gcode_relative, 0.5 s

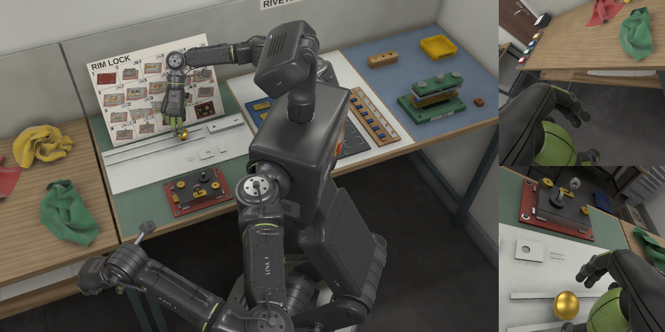R 508 -203 896, -1 1 -100, -25 97 2, 55, tips 15 11 125, 24 82 125, 6 82 125, -10 41 66, -22 39 60. L 300 484 1101, 0 -1 -100, -100 0 0, 36, tips 15 -21 125, 24 -72 126, 6 -72 126, -10 -40 66, -22 -39 60. Base. Camera -233 861 2169, 27 -59 -76, -92 -39 -2

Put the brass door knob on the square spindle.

T1 G91 G1 X0.1 Y0.6 Z-9.7 A0.1 B-0.2 C0.0 S55.0
T2 G91 G1 X0.0 Y0.0 Z0.0 A0.0 B0.0 C0.0 S36.5
